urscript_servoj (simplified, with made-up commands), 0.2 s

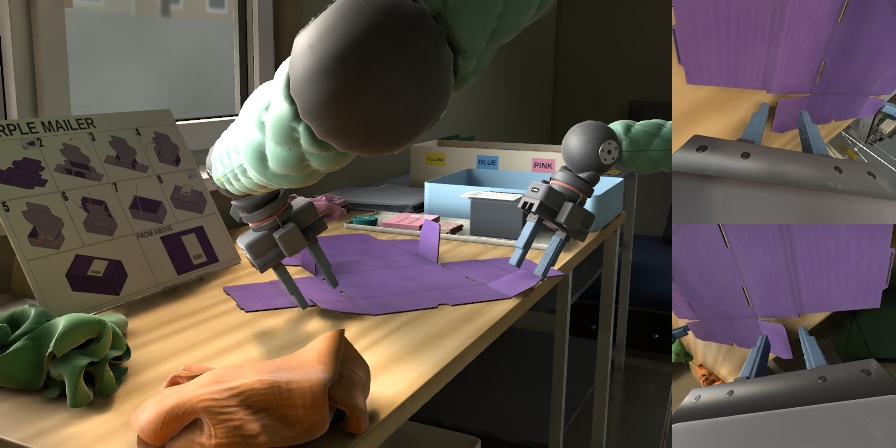R joints 33 28 -84 116 34 -61 93, 437 134 31, 7 50 -86, -13 -85 -50, 41. L joints -15 55 -5 104 81 -77 0, 489 486 31, -8 -49 -87, -12 -86 50, 41. Torso joints 855. Base. Camera -462 1002 338, 85 -49 -19, -50 -87 0
right: servoj([0.5822, 0.4962, -1.4673, 2.0247, 0.5959, -1.0565, 1.6314])
right: rq_move(160)
left: servoj([-0.2693, 0.9665, -0.0958, 1.8235, 1.4222, -1.3413, 0.0083])
left: rq_move(160)
set_torso([0.855])
set_base([0.000, 0.000, 0.0000])

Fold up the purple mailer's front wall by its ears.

right: servoj([0.5812, 0.4862, -1.4700, 2.0177, 0.5901, -1.0600, 1.6301])
left: servoj([-0.2721, 0.9811, -0.1312, 1.8737, 1.2915, -1.3142, 0.0915])
set_base([0.000, 0.000, -0.0003])
